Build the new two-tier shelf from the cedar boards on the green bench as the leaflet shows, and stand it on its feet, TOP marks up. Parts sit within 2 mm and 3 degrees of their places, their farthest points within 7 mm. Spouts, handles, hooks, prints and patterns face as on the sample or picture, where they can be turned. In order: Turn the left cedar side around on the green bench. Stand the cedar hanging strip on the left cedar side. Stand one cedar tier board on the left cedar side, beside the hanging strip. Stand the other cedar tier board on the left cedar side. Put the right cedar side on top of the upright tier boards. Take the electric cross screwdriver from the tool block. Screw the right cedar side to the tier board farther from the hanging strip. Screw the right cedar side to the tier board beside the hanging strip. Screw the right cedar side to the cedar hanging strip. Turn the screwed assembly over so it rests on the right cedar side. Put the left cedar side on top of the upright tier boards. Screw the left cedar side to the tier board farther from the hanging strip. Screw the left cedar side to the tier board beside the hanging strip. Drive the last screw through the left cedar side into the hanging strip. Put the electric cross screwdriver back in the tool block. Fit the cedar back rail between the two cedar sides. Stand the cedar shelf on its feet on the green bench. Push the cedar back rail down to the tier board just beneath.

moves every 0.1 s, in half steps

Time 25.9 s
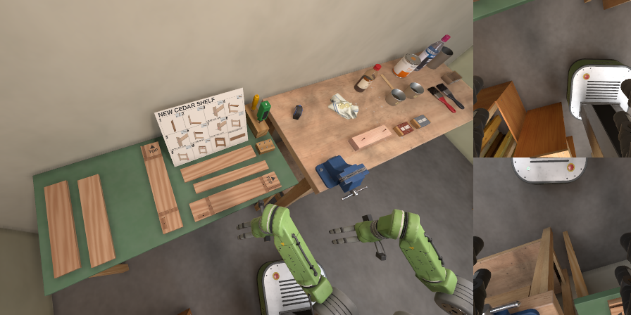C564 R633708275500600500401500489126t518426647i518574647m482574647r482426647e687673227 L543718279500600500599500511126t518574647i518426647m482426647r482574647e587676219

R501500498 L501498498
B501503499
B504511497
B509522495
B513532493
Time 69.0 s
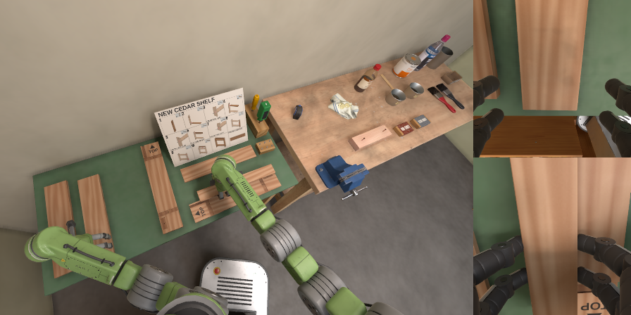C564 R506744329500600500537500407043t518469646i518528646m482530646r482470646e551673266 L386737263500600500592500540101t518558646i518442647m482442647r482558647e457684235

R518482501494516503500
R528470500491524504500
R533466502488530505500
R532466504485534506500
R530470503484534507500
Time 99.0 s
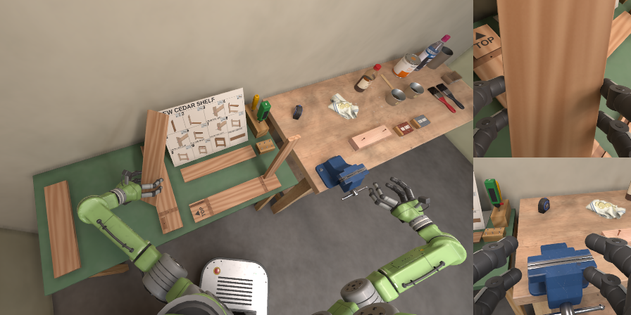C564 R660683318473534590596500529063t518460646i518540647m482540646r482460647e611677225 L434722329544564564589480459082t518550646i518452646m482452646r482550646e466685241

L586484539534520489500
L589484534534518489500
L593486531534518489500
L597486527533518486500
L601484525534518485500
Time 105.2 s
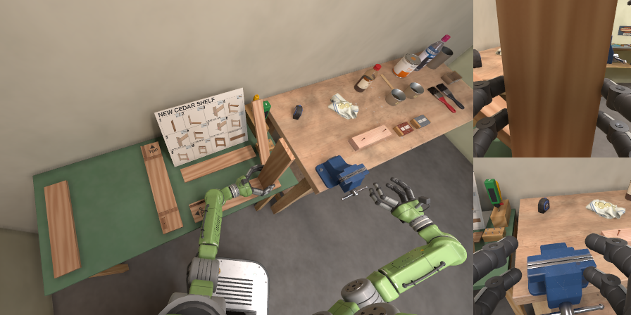C564 R661683317473534590596500529063t518460646i518540647m482540646r482460647e611677225 L558729339591498541541500409082t518550646i518452646m482452646r482550646e493703241

hold
hold
hold
R480502507499492497500 L497490498
R458510518497486494500 L493482496
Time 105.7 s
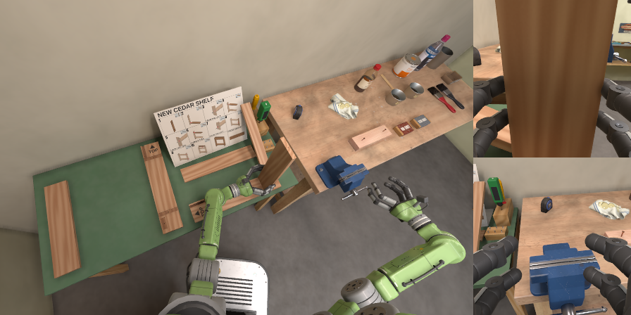C564 R658684319470535589595499532063t518460646i518540647m482540646r482460647e611677225 L558728339591500541541499409082t518550646i518452646m482452646r482550646e493702241

R438516529494480490500 L476478489502500497500
R424520538492474489500 L455482477503500495500
R415520544491474491500 L434486467503500495500
R414522550489478491500 L422488463502500492500
R417522554488482493500 L432490466502500492500
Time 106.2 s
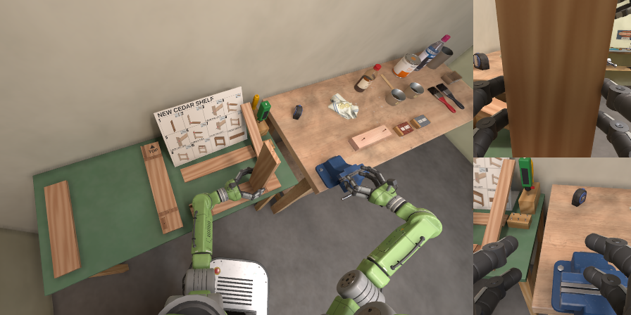C564 R639689329457544579586495550063t518460646i518540647m482540646r482460647e609677230 L545725333591496542542499409082t518550646i518452646m482452646r482550646e491703234

R419522558487484495500 L450492474503500495500
R421524559484488496500 L473494487
R423526560482492495500
R422528557482496495500
R420530553481498496500 L499498497
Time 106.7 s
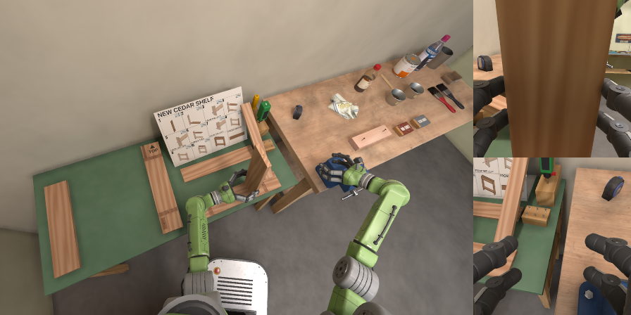C564 R616698347452559565581501559063t518460646i518540647m482540646r482460647e607675240 L539724330591493542542499409082t518550646i518452646m482452646r482550646e490703231

R418530548480500495500
R417532545478502494500
R416536540479504493500
R413538536479506493500
R412540531480508491500
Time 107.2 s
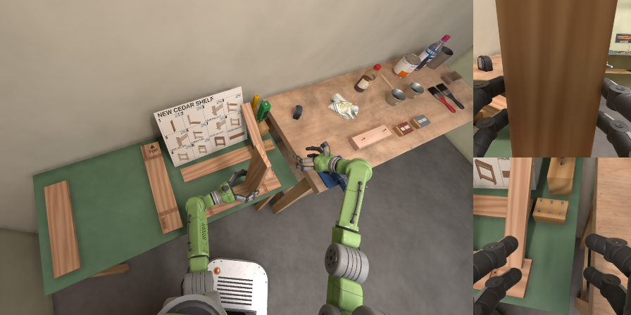C564 R593709358457573553582508556063t518460646i518540647m482540646r482460647e601673250 L538724330591493542542499409082t518550646i518452646m482452646r482550646e490703231

R411544523481510489500
R411546516482512487500
R410546509483512486500
R412546501485512482500
R417544497486512483500
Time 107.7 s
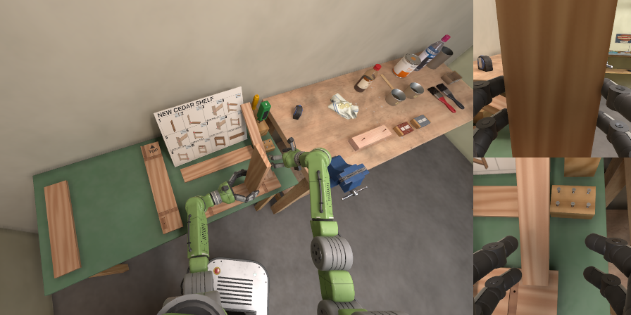C564 R570722362473586543589505546063t518460646i518540647m482540646r482460647e590672257 L538724330591493542542499409082t518550646i518452646m482452646r482550646e490703231

R432536494490512485500
R453526494492508489500
R476514493497504494500
hold
hold
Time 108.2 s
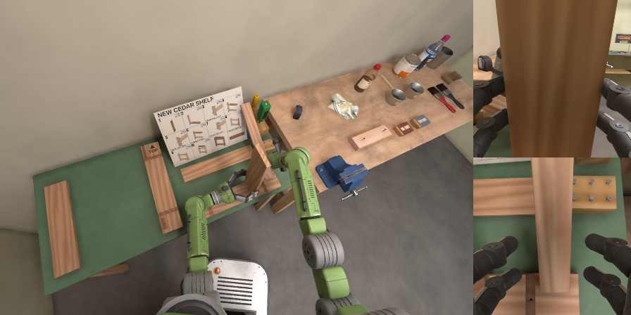C564 R561727361482590540591500541063t518460646i518540647m482540646r482460647e583672259 L538724330591493542542499409082t518550646i518452646m482452646r482550646e490703231

hold
hold
hold
R495512509
R492526518
R490538526502502501500
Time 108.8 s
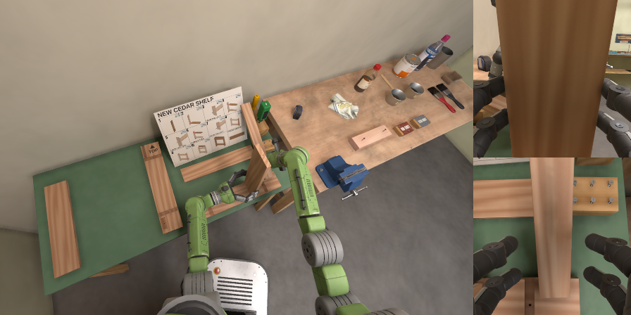C564 R560730363482590540591500541063t518460646i518540647m482540646r482460647e583673261 L538724330591493542542499409082t518550646i518452646m482452646r482550646e490703231

R489544528
R490538522
R492530514
R495524509
R497518505
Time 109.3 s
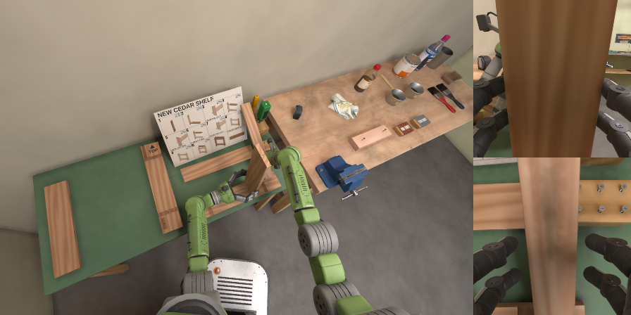C564 R558740369482589541592500540063t518460646i518540647m482540646r482460647e581674267 L538724330591493542542499409082t518550646i518452646m482452646r482550646e490703231

R499510502
hold
hold
Lt500470496r500453491
Rt500503500i500497500m500497500r500503500
Rt500505500i500495500m500495500r500505500
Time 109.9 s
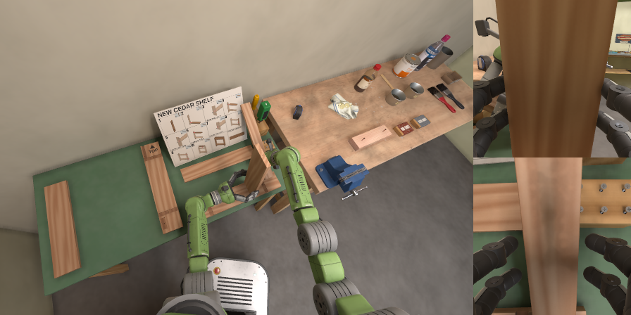C564 R558741370482589541592500540062t518461646i518539647m482540646r482460647e581674268 L538724330591493542542499409082t518550646i518452646m482452646r482550646e490703231

Ri500495500
Rt500505500i500495500m500495500r500505500
Rt500505500i500495500m500495500r500505500
Ri500495500r500505500
Rt500505500i500495500m500495500r500505500
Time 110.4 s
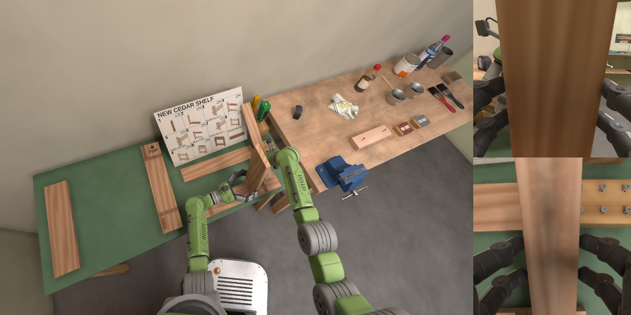C564 R558741370482589541592500540049t518468646i518533647m482533646r482467647e581674268 L538724330591493542542499409082t518550646i518452646m482452646r482550646e490703231

Rt500499500i500499500m500495500r500505500
Rt500503500i500494499r500505499
Rt500513497i500481495m500483496r500518495
Rt500522493i500469489m500471490r500530489
Rt500524492i500466487m500467488r500533488
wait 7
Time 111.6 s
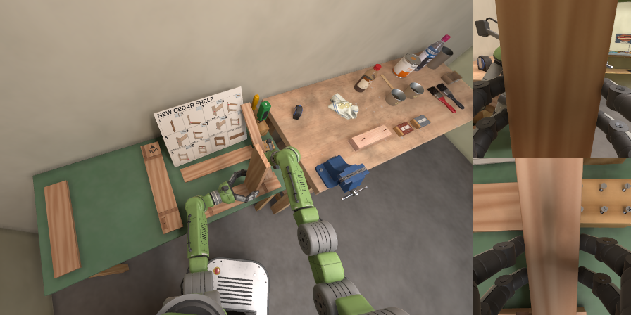C564 R558741370482589541592500540044t518470646i518530646m482530646r482471646e581674268 L538724330591493542542499409082t518550646i518452646m482452646r482550646e490703231

R501494494505500503500
R503488490513500505500
R505482487520500509500
R507478483525500512500
R508476482529500514500
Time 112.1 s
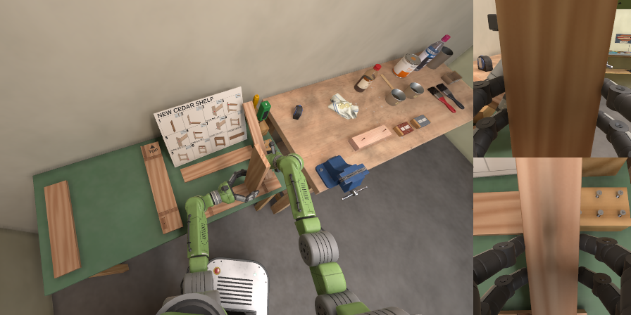C564 R558738368476582552591501540044t518470646i518530646m482530646r482471646e584680259 L538724330591493542542499409082t518550646i518452646m482452646r482550646e490703231

R509478480529500514500
R509482480529500514500
R509484480530500512500
R509484480528500511500
R508486477527500513500
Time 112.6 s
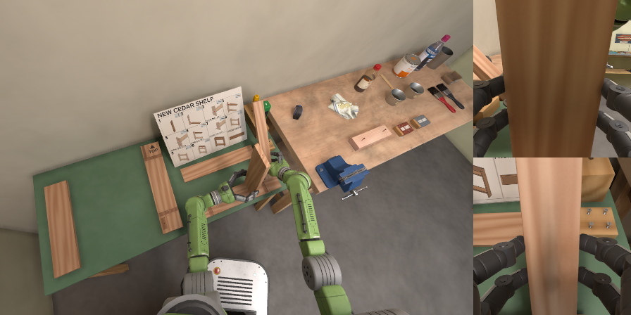C564 R561733363468563571591501541044t518470646i518530646m482530646r482471646e587688242 L538724330591493542542499409082t518550646i518452646m482452646r482550646e490703231

R509488475529500514500
R511490476530500512500
R511492476530500512500
R509492475527500513500
R510494478524500511500
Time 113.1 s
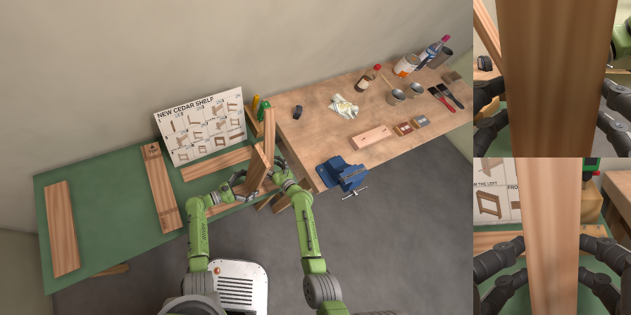C564 R563730358462539584591501541044t518470646i518530646m482530646r482471646e589697228 L538724330591493542542499409082t518550646i518452646m482452646r482550646e490703231

R508496482520500509500
R505498487515500506500
R504498489509500505500
hold
hold
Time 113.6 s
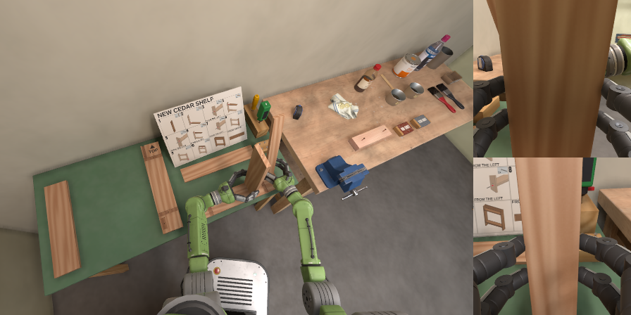C564 R565729355461527588591501541044t518470646i518530646m482530646r482471646e590701224 L538724330591493542542499409082t518550646i518452646m482452646r482550646e490703231

hold
R500498496506500501500
R499498493510500503500
R501498489513500505500
R505500487515500506500
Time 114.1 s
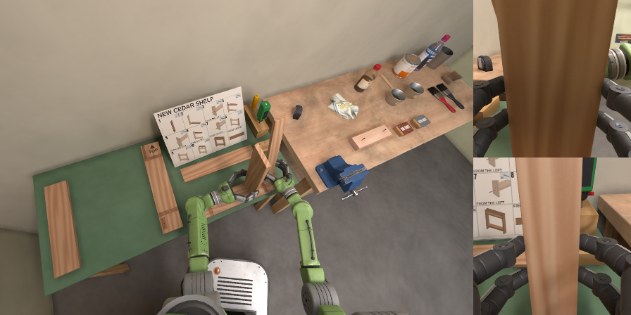C564 R564729354460521589591501541044t518470646i518530646m482530646r482471646e590704222 L538724330591493542542499409082t518550646i518452646m482452646r482550646e490703231

R506500485517500507500
R505502482518500508500
R506504481518500508500
R508504482517500507500
R507504483515500506500
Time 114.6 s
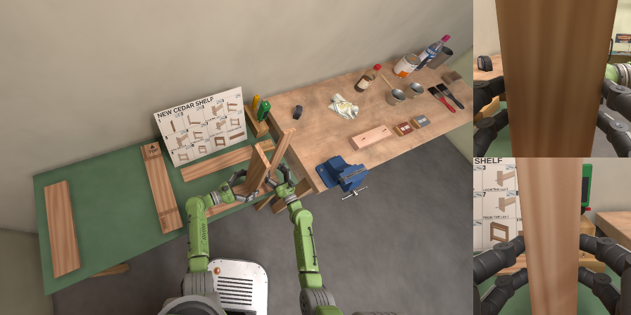C564 R566729350459505591591501541044t518470646i518530646m482530646r482471646e590710218 L538724330591493542542499409082t518550646i518452646m482452646r482550646e490703231

R506506485513500505500
R503504490
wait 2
Rt500520494i500471490m500471490r500528491
Rt500514496i500478494m500479494r500520495
Rt500511497i500483496m500484496r500515497
Rt500508498i500487497m500488497r500511498
Rt500506499i500490498m500491498r500509499
Rt500505499i500492499m500493499r500507499
Rt500504499i500494499m500495499r500505499
